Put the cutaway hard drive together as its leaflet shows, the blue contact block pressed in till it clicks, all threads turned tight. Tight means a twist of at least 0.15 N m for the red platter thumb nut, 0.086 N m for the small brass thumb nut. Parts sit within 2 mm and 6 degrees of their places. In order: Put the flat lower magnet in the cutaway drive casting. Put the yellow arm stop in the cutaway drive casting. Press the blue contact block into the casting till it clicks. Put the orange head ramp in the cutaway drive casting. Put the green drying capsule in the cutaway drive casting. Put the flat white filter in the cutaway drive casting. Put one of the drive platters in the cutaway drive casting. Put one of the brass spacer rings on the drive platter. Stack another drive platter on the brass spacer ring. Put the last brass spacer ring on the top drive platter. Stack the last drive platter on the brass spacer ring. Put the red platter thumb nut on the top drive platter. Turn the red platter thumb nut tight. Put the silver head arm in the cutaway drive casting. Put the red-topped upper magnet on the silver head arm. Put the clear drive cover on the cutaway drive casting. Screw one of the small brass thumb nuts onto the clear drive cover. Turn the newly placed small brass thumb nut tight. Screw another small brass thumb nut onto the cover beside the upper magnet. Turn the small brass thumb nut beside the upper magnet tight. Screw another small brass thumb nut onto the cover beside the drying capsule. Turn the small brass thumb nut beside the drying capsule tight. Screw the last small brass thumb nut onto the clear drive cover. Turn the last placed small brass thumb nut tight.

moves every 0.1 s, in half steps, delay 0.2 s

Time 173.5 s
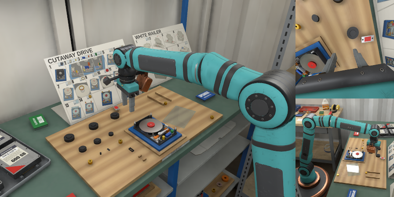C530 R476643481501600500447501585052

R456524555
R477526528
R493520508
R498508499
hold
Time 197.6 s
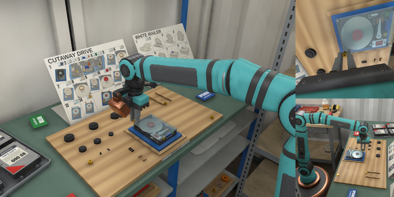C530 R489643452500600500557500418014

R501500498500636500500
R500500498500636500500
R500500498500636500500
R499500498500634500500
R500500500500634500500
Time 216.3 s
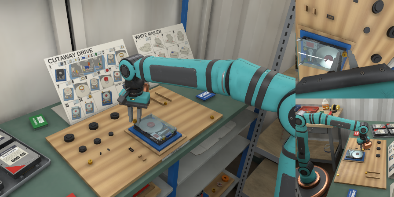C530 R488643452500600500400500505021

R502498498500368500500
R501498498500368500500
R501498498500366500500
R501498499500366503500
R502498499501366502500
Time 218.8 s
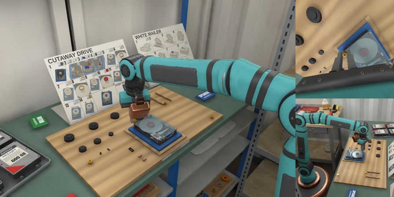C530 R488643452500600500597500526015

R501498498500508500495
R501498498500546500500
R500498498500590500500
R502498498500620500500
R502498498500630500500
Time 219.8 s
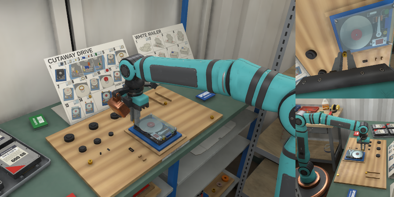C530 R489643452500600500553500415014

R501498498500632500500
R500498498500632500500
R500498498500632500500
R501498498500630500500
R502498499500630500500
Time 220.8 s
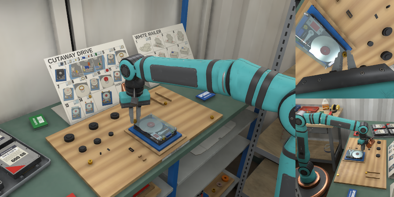C530 R488643452499600500400499503014

R502498498500632498500
R502498499500632500500
R502498499500632500500
R501498499500632500500
R501498498500632500500
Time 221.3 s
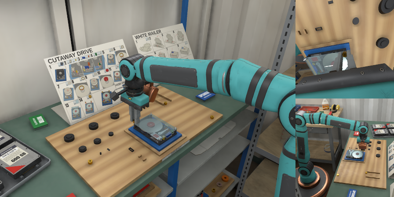C530 R488643452500600500443500582014

R501498498500630500500
R502498498500626500500
R502498498500602500500
R502498498498570500500
R501498497498536501500
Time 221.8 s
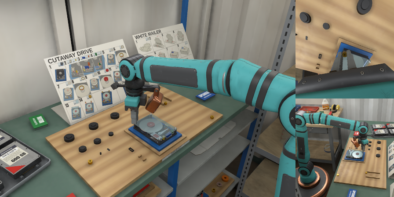C530 R488643452500600501536500593014

hold
hold
R502498499500500500500
hold
R502498499500500500510
R502498499500500500507
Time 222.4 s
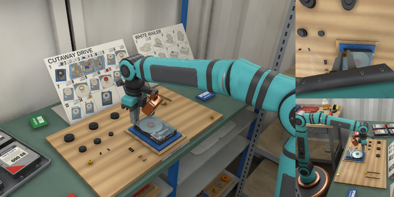C530 R488643452500600500550500586014

R501498497500498500500
R501498497500484500500
R501498497500464500500
R502498499500428500500
R502498499500396500500
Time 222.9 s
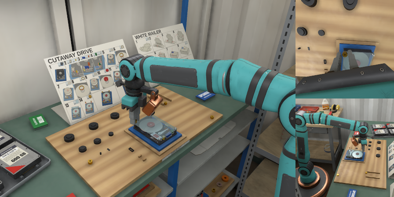C530 R488643452500600500538500592021

R502498499500374500500
R502498498500368500500
R500498498502366500500
R501498498502366501500
R501496498502366501500
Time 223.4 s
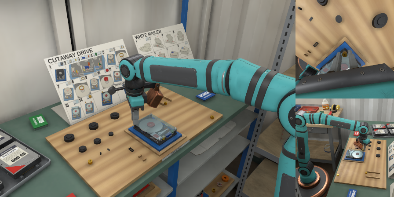C530 R488643452500600500454500589021

R501496498500368500500
R502496499500368500500
R502498499500366500500
R502498499501366502500
R502498498500366502500
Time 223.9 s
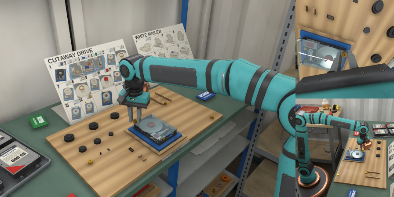C530 R488643452500600500400500505021

R502498498500368502500
R501498498500368500500
R501498498500368500500
R501498499500366500500
R502498499500366500500
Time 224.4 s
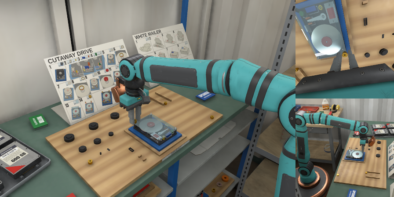C530 R488643452500600500445500416021

R502498499500366500500
R500498498500366500500
R500498498500366502500
R501496498499368502500
R503496499500368500500
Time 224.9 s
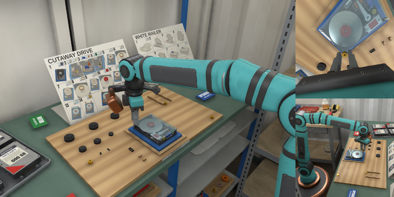C530 R488643452500600500545500411021

R503496500500368500500
R502498499500368500500
R502498499500374500500
R501498498500386500500
R500498498500424498500
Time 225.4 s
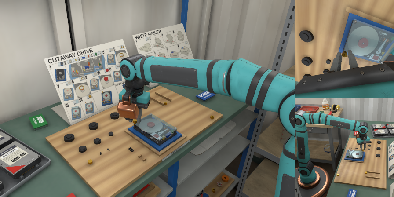C530 R489643452499600500600501492021

hold
hold
R502498499500500500494
hold
hold
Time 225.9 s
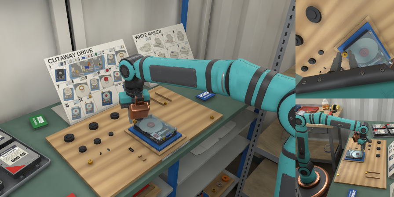C530 R488643452500600500597500526021

R501498498500500500495
hold
R501498498500500500495
R501498498500508500500
R501498498500546500500
R500498498500590500500
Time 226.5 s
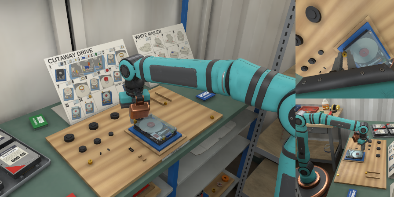C530 R488643452500600500597500526014

R502498498500622500500
R502498500500632500500
R502498500500634500500
R502498499500634500500
R502498499502634499500
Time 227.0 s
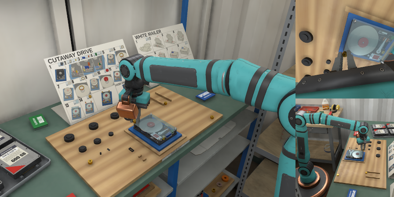C530 R488643452500600500588500452014

R501498499501632499500
R501498498500632500500
R501498498500632500500
R502498498500634500500
R502498498502634500500
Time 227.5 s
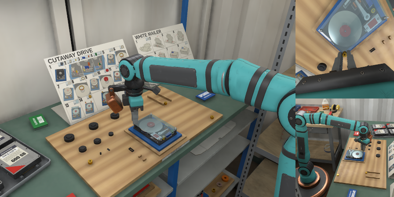C530 R488643452500600500503500400014

R501498498502634499500
R502496499500634500500
R502496499500634500500
R501496498500632500500
R501496498501632498500
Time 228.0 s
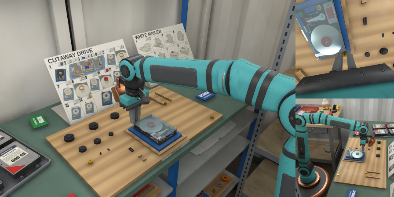C530 R488643452500600500410499457014

R500496498500632498500
R502496498500634500500
R502496498500634500500
R501496497500628500500
R501496497499616498500
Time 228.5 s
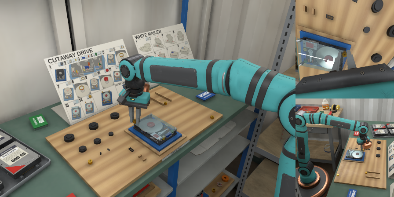C530 R489643452500600500412500547014

R501496499500578500500
R501496498500540500500
hold
hold
hold
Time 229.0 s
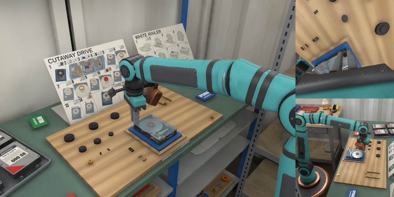C530 R488643452500600500458500591015

R501498498500500500510
R501498498500500500506
hold
hold
R500488496500498500500
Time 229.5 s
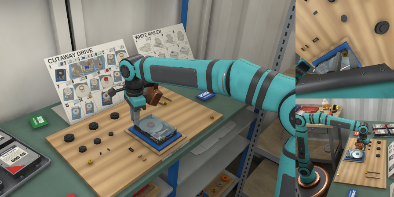C530 R488643452500600500458500591021

R495470491500492500500
R480462471500470500500
R456472444500438500500
R436492416500410500504
R422508401500396500500
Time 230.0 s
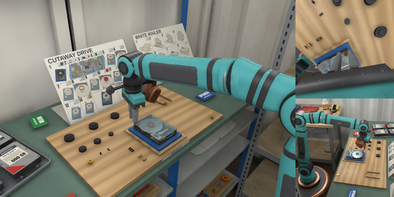C530 R485639448500600500443500582021

R420518398500392500500
R419520398498390501500
R420522400498390501500
R421522397498390501500
R424522402498394502500
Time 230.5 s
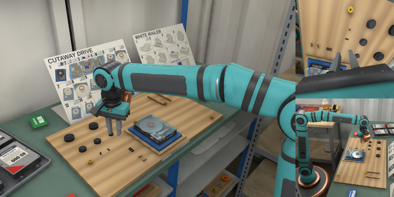C530 R467642426501600500401501514025

R431520410498402502500
R445520430500422502500
R464520453499448502500
R482516475499474502500
R495508490499490502500
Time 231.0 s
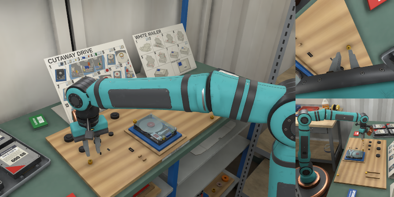C530 R453647408501600501415501447025

R499502497
hold
hold
hold
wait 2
R503496502
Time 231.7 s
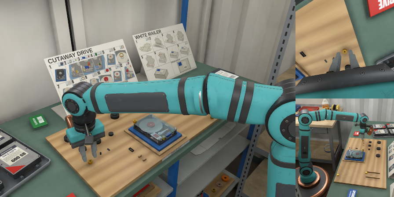C530 R452649407500600500417500444025

hold
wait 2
R501510498
R501520498
R501526498
R503522499
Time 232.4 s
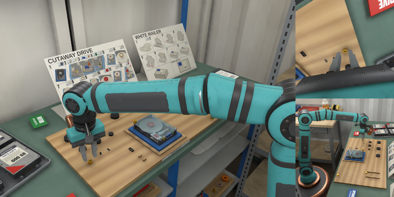C530 R452650407500600500417500444025

R503516499
R503508499
R503502499
R503500499500500500494
hold
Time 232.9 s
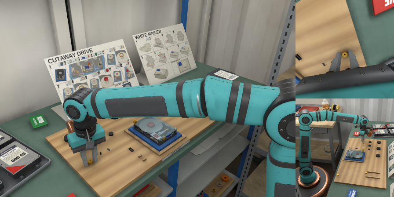C530 R452654407500600500417500444025

R500498500500500500494
hold
R503496499500500500495
hold
R503494499500500500495
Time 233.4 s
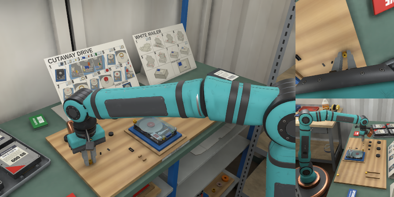C530 R452654407500600500417500444015

R502486501
R506476502500494500500
R526464508500474500500
R547458516499452502500
R564462521499436502500
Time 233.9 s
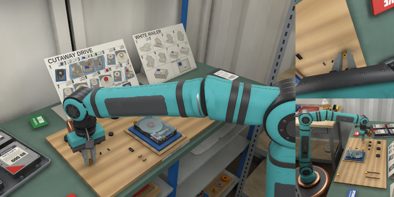C530 R452652407500600500419500442014

R568474523500432500504
R565484522501432499500
R562488522502436499500
R560488521500438500500
R559488520500438500500
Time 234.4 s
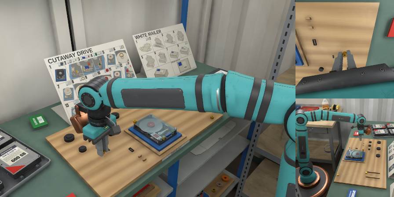C530 R465646411500600500455500411014

R559488520500438500500
R560488519500438500500
R561488521500438500500
R561488518500438498500
R559488520500438498500
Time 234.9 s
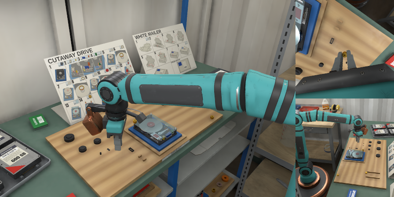C530 R479644416500600500502500400014

R557488520500438500500
R559490520500438500500
R559490518500438500500
R560488519501438498500
R559488518500438500500
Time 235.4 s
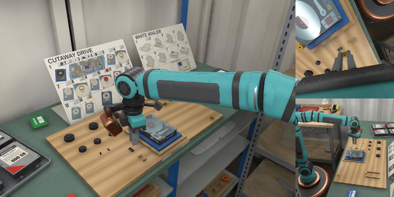C530 R492642421500600500549500413014

R560488521500438500500
R559488520500438500500
R560490520502438499500
R557492518502440499500
R546498513502454499500
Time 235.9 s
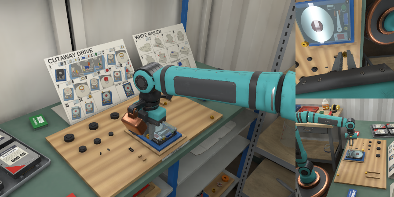C530 R505640425499600500584500446014

R530506508500470500500
R514508503499484498500
hold
hold
hold
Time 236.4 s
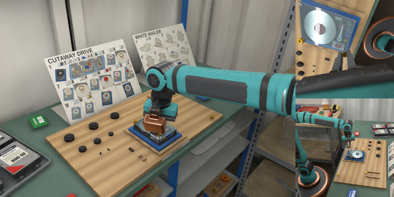C530 R512640428500600500596500472014

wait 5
R501498498
hold
hold
R501502498501500502500
R502504499
R502506499
R502504499
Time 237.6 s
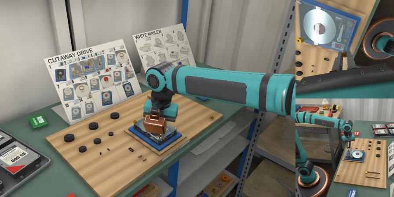C530 R512641428500600500596500473014

R501504498
R501502498
R502502499
R502504499
R502504499
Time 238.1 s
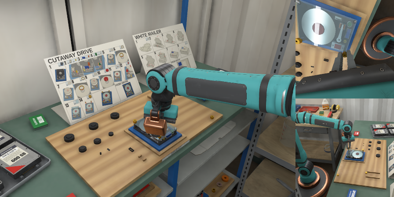C530 R512642428500600500596500473014

R501504498
hold
hold
R501500498500516500500
R501500498500536500500
R501500497500574500500
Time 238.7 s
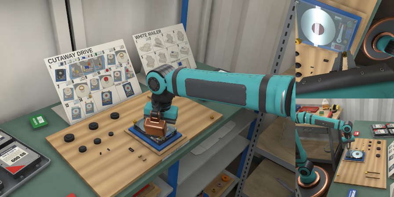C530 R512643428500600500596500471014

R501500497500604500500
R501500497500626500500
R500500497500632500500
R501500498500634500500
R501500498500636500500
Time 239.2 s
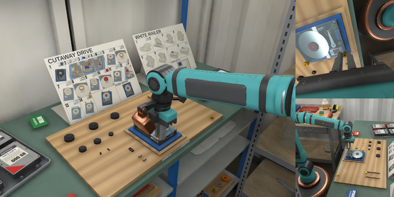C530 R512643428500600500548500412014

R501500498500636500500
R500500498500634500500
R500500498500634500500
R501500497500634500500
R502500499500636500500
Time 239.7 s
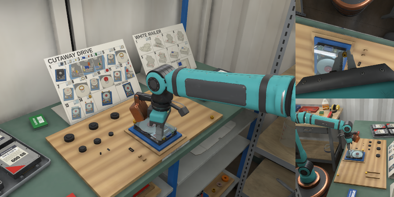C530 R512643428500600500449500414014

R501500499500634500500
R501500498500634500500
R501500498500634500500
R500500498500636500500
R502500498500636500500
